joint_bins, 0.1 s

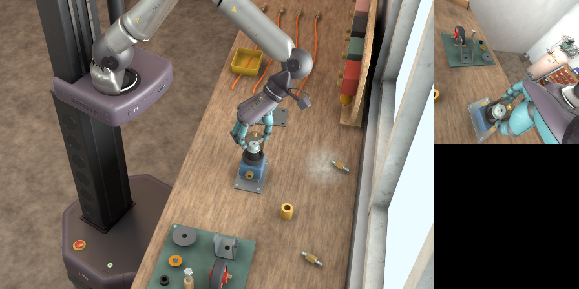R joints -34 43 -35 80 -6 86 128, 527 13 140, 1 1 -100, -56 -83 -1, 47, tips 16 14 124, 23 76 126, 6 75 125, -10 40 66, -22 39 59. Torso joints 682. Base. Camera 1037 -911 1179, -39 58 -71, 82 57 1

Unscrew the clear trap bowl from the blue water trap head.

124 115 130 147 110 99 106 77 129 135 125 128 124 127 128 125 127 128 128 128 128 128 128 128 128 128 128
